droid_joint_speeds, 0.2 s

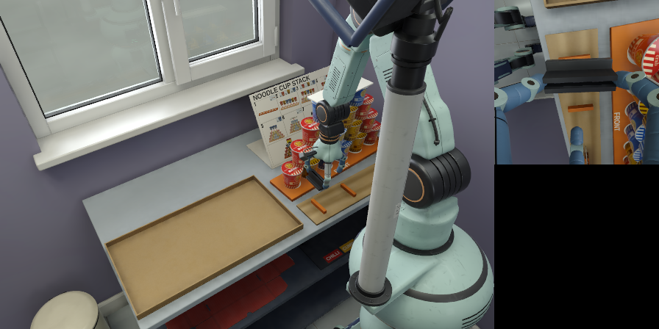R joints 7 27 134 1 14 29, 346 -41 154, 2 0 -100, 80 -60 1, 89, tips 0 -45 147, 45 28 147, -50 29 147. Torso joints 322. Base. Camera -333 659 1014, 65 -39 -65, -55 -84 -4

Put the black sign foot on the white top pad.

[0.16, -0.57, -0.21, -0.08, 0.80, 0.32, 0.48, 0.000, 0.000, 0.000, 0.000, 0.000, 0.000, 0.000, 0.000, 0.000, 0.000, 0.000, 0.000, 0.00]
